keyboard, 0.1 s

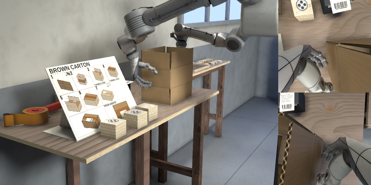R 238 344 1995, 21 60 -77, -45 76 47, 47, tips 13 19 134, 27 81 136, 6 84 135, -11 86 131. L 67 347 1741, 88 46 4, 46 -87 -15, 50, tips 13 -17 134, 27 -82 135, 6 -85 135, -11 -85 131. Base. Camera 485, 0 24 97, 100 0 0

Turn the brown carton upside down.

R> w1 z3 index -2 3 0 L> s1 index -2 -2 0
